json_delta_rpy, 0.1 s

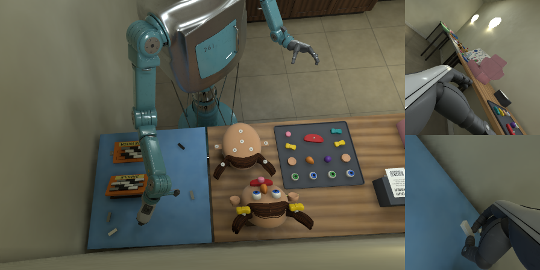R 374 -620 50, -37 -24 -90, 54 -84 0, 2, tips 18 34 106, 18 58 108, 7 44 66. L 302 410 79, 77 -63 0, -63 -77 2, 96, tips 15 12 123, 21 -106 124, 4 -106 125. Base. Camera 648 -445 1114, -33 20 -92, 63 77 -6

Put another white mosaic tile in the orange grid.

{"right": {"position": {"x": -16.2, "y": -4.6, "z": 12.8}, "rotation": {"roll": 0.0, "pitch": -0.1, "yaw": 1.0}, "grip": 0.00, "thumb": {"thumb_x": -0.1, "thumb_y": 1.6, "thumb_z": -0.9}, "index": {"index_x": 0.4, "index_y": -1.1, "index_z": -0.7}}}
